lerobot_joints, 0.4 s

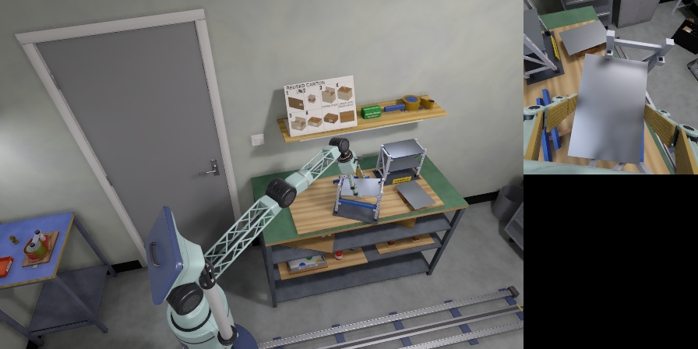R joints 0 -81 0 -23 -85 62, -1151 139 195, -22 39 -89, 89 46 -1, 150. Torso joints 169. Base. Camera 200 825 1678, -47 -56 -68, -72 69 -8
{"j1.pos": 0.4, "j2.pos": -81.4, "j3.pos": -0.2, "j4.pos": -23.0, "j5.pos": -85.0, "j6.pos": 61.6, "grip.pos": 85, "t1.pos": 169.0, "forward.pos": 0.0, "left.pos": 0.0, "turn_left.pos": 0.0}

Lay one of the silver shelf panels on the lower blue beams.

{"j1.pos": 0.3, "j2.pos": -81.7, "j3.pos": 0.3, "j4.pos": -25.8, "j5.pos": -90.8, "j6.pos": 59.2, "grip.pos": 79, "t1.pos": 169.0, "forward.pos": 0.0, "left.pos": 0.0, "turn_left.pos": 0.0}
